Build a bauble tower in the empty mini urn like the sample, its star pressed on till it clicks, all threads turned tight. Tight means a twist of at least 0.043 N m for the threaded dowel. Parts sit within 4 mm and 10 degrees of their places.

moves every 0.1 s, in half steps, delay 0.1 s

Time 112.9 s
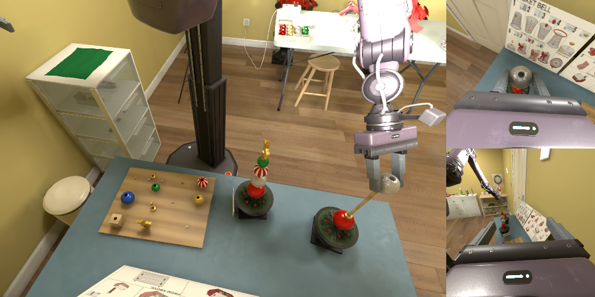C551 R371552372586507450450490414110e336548486 L592606311516573434403501477047e551491384

L498532504
L500548503
L500564503
L501578504
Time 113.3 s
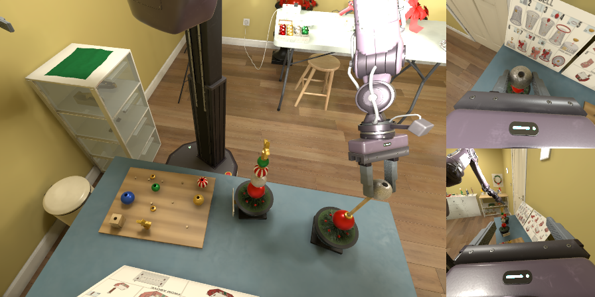C551 R371552373586507450450490414110e336548486 L592614311516573434403500477047e553497381

L500586503
L500586503
L500576503
L500558503
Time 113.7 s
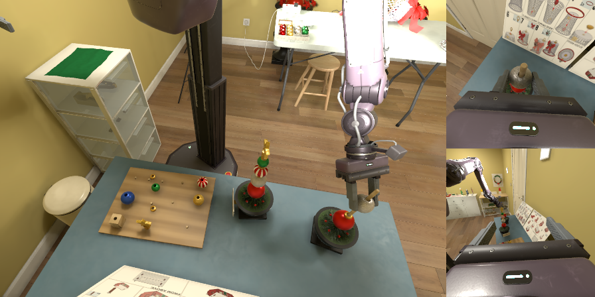C551 R371552372586507450450490414110e336548486 L592633311515573434403500478047e555513375

L500540503
L501526504
L501514504500500500514
L500504503
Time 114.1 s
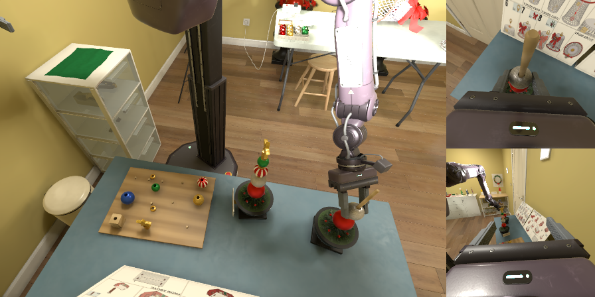C551 R371552372586507450450490414110e336548486 L592643311516573434403500477047e555523372

hold
hold
hold
hold
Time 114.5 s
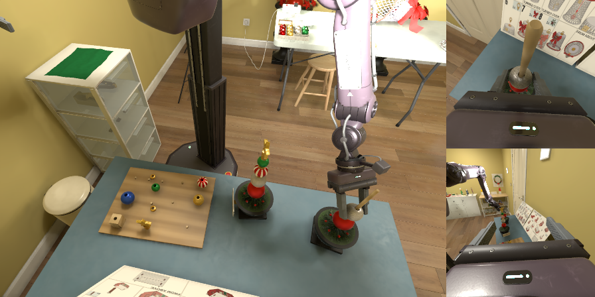C551 R371552372586507450450490414110e336548486 L592644311516573434403500477060e555524372

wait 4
L499498506
hold
hold
hold
L497490517
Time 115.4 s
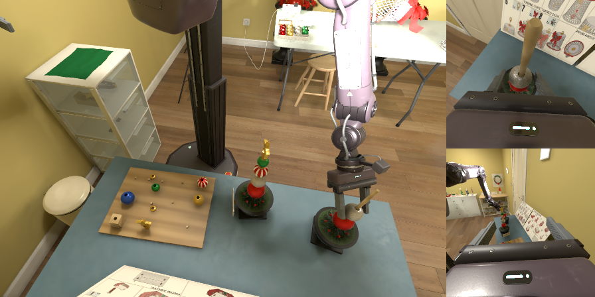C551 R371552372586507450450490414110e336548486 L592644312516573434403500477061e555523372

L493482535
L484474553
L472474567498504501500
L452488570498510501500
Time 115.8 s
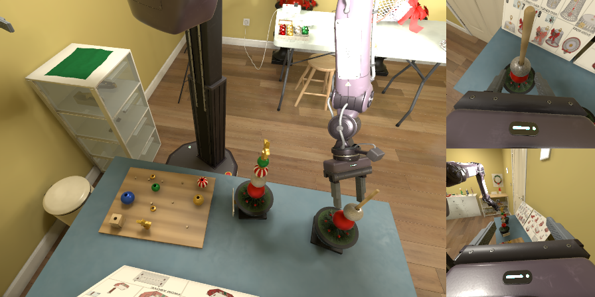C551 R371552372586507450450490414110e336548486 L589640320515573434403500478061e555519373

L432508567500514500500
L419522562500518500500
L415528559498520501500
L413530561498522501500
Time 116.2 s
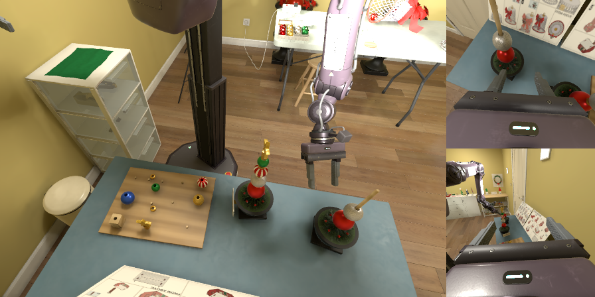C551 R371552373586507450450490414110e336548486 L574643334508573432401500489061e555517373

L413530561498522501500
L412528559498522501500
L408528557498522501500
L406528554500524500500
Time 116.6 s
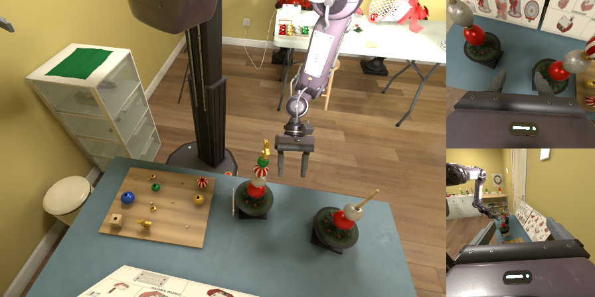C551 R371552372586507450450490414110e336548486 L554649346496573431400500506061e555527371

L402528546500526500471
L398526537498528501500
L396524531498530501500
L393522523498532501500
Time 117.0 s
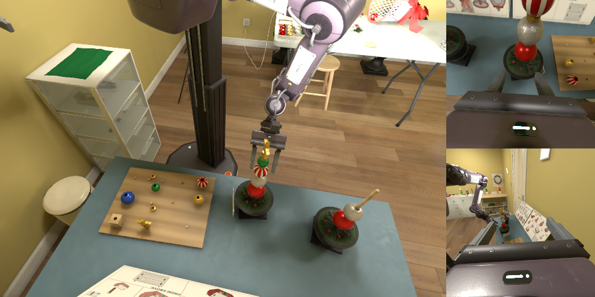C551 R371552372586507450450490414110e336548486 L533655355482572433403500525057e553538370

L391522513498532501500e484536492
L391520503498534501500
L389518494498536501500
L393516489500536500500
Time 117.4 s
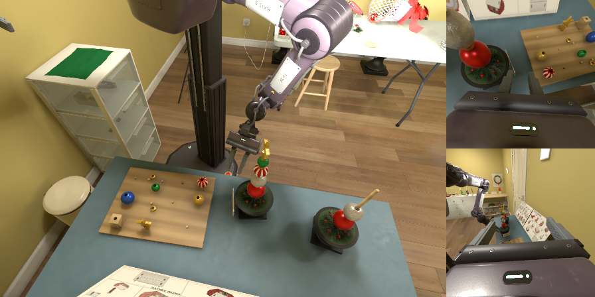C551 R371552372586507450450490414110e336548486 L508660357466571439413500549032e551546368

L394514483500536500500
L394512483500534500500
L394514490500532500500
L394516500498528501500
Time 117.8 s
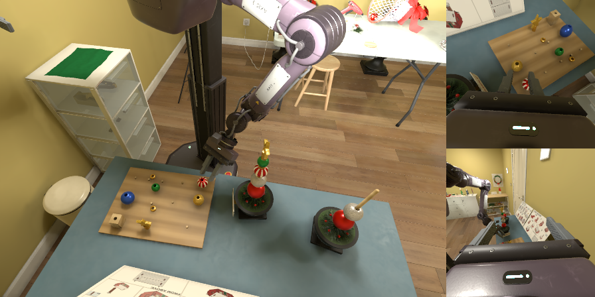C551 R371552372586507450450490414110e336548486 L484664353451571450429500570032e548548366

L394518510498524501500
L396520521500520500500
L400520528500516500500e452548485
L403520536500512500500e446552487
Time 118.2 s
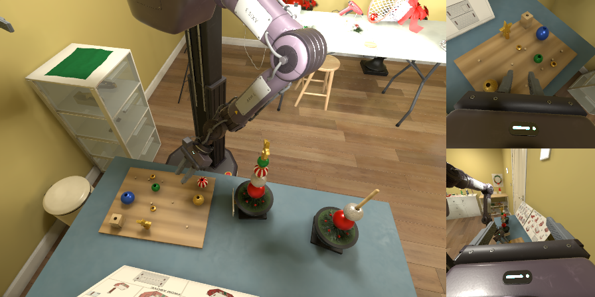C551 R371552372586507450450490414110e336548486 L461669356443571459442500581032e541557363

L405522542500508500500e445554493
L412522546500506500500e444556498
L422518546
L443514537
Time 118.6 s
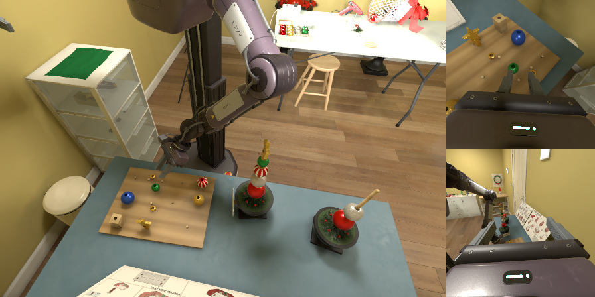C551 R371553373586507450450490414110e336548486 L441674364440571462447500585032e529569362

L464508526
L485504513
hold
hold
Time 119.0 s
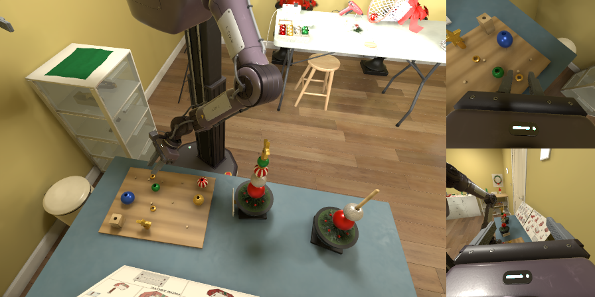C551 R371552373586507450450490414110e336548486 L433676369440571462447501585032e523575363

hold
L501498502
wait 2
L502500499
hold
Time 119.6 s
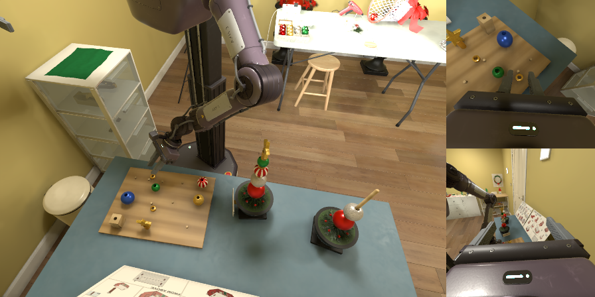C551 R371553373586507450450490414110e336548486 L433676369440571462447500585032e523575363

hold
L501498502
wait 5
L497514500
L492528496
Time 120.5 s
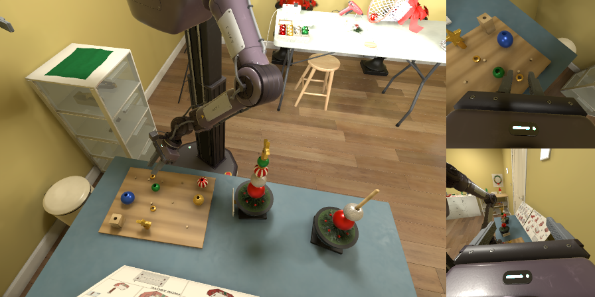C551 R371552373586507450450490414110e336548486 L434676368440571462447500585032e523575363

L491536494
L491538494
L493530497
L499520498
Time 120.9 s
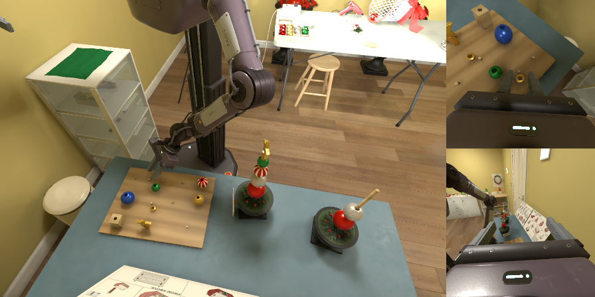C551 R371553373586507450450490414110e336548486 L431683367440571462447500585032e519579365

L503510500
L501502502
hold
L501498502500500500486
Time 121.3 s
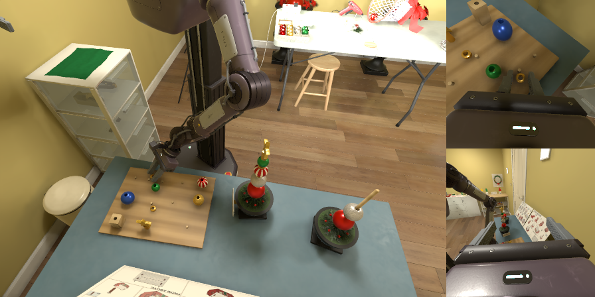C551 R371552373586507450450490414110e336548486 L431686367440571462447500585032e517581366

hold
hold
hold
hold
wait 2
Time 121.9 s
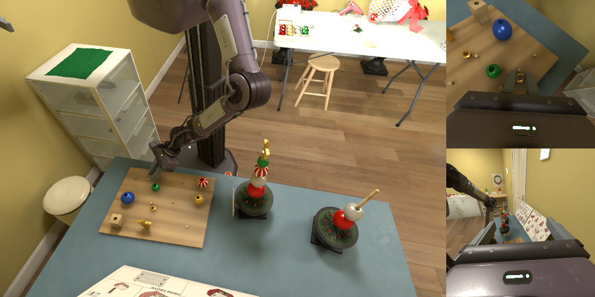C551 R371552373586507450450490414110e336548486 L431686367440571462447500585020e518581366

hold
L500482500
L503464500
L513446501
L528438502
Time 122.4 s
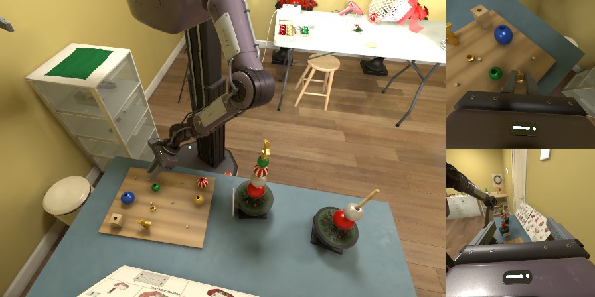C551 R371553373586507450450490414110e336548486 L432681367440571463447500585020e519579365

L557448501
L584466501
L600478502
L607482501
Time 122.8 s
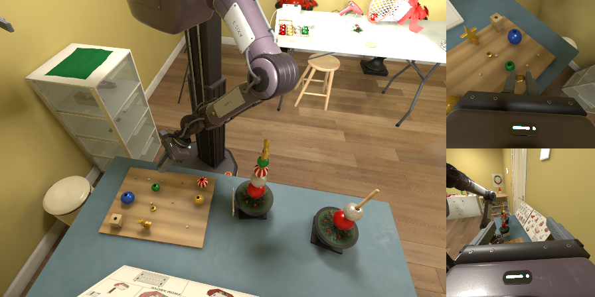C551 R371552373586507450450490414110e336548486 L446671367440571463447500585020e530569363

L609482500
L607482501
L607482501
L606480500
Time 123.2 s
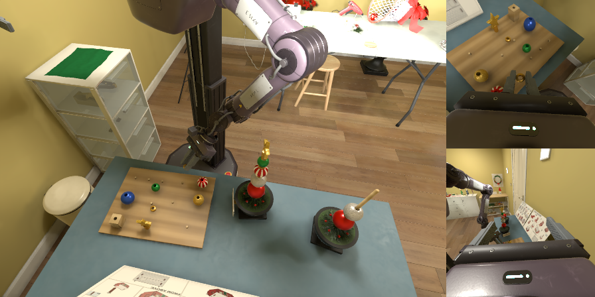C551 R371552373586507450450490414110e336548486 L469667367440571463447500585020e542558365

L608480499
L606478497500498500500
L604474494500494500500
L603470489500492500500
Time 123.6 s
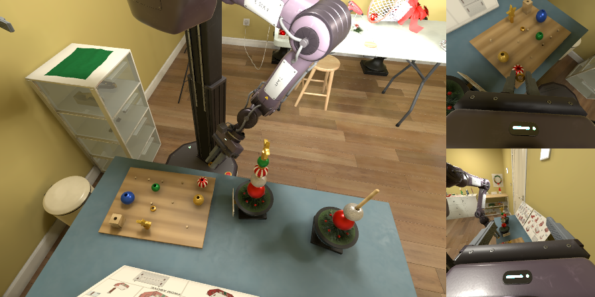C551 R371552373586507450450490414110e336548486 L493662366441571462446500584020e550546367

L601466486500490500500
L600460482498486501500
L595456478498484501500
L594452474500480500500
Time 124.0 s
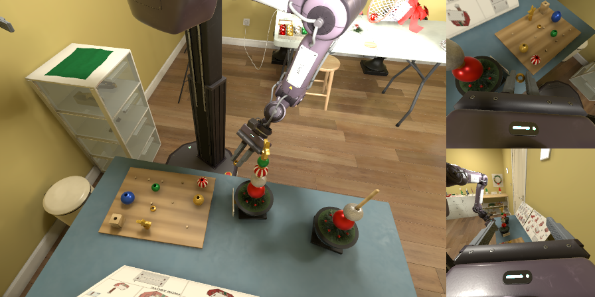C551 R371552372586507450450490414110e336548486 L515654362444571457439500579020e553536370

L588444468500476500500
L585438463499474498500e509438516
L579434460499470498500e509432523
L573430454498466501500e506428525
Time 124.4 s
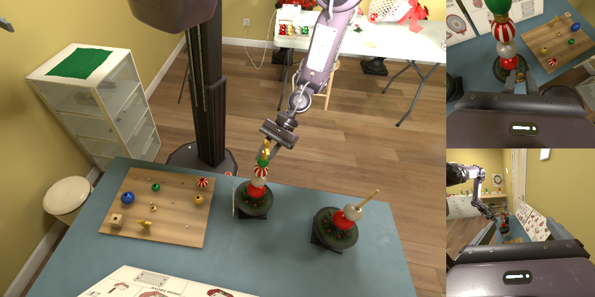C551 R371552372586507450450490414110e336548486 L535642354453571447425500566020e555524372

L569428452498464501500
L566426452500464500500
L565424450500464500500
L564424451500462500500
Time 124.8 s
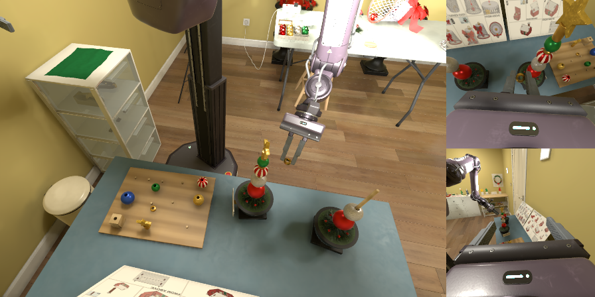C551 R371552372586507450450490414110e336548486 L550626343469571437410500544020e556508378

L565426453499462498500
L566428452499464498500
L571436448500464500500
L576448448500462500500
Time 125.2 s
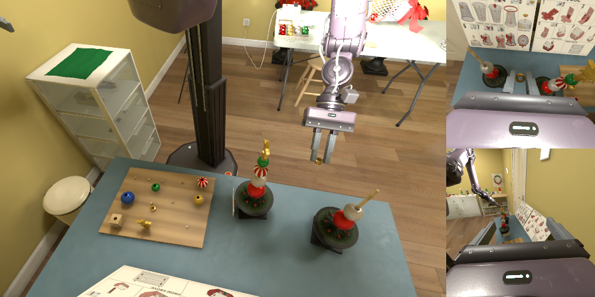C551 R371552373586507450450490414110e336548486 L565610331488571430401500517020e551492385

L581466444500462500500
L582482443500464500500
L576498448499470498500
L567508456499474498500
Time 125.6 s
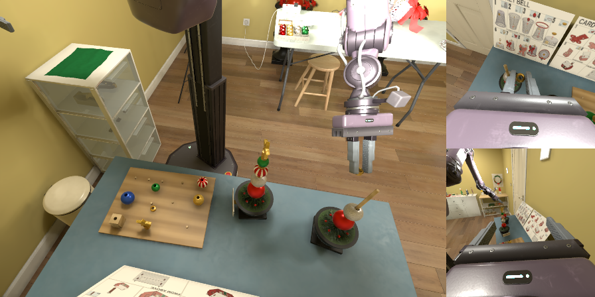C551 R371552372586507450450490414110e336548486 L583604318508571430401500489020e549487387

L548510470500482500500
L529508482500488500500
L513502493
hold
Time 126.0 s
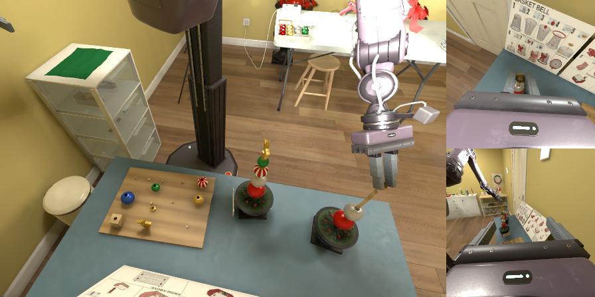C551 R371552372586507450450490414110e336548486 L592607312516571431403500477020e551492385

L501498504
hold
hold
L500508503
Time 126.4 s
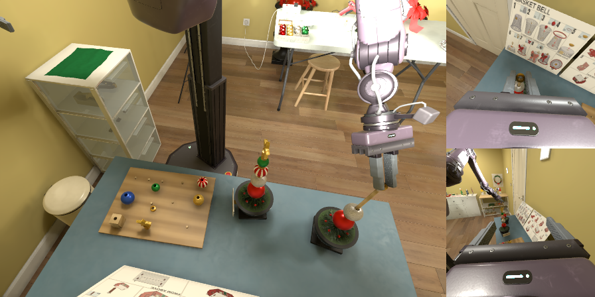C551 R371552373586507450450490414110e336548486 L592607312516571431403500477020e551492384

L498518504
L498522504
L498524504
L500534503
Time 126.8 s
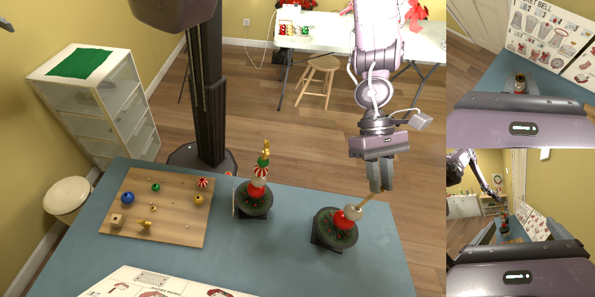C551 R371552372586507450450490414110e336548486 L592611312516571431403500477020e552495383

L501550504
L501566504
L501576504
L498568504
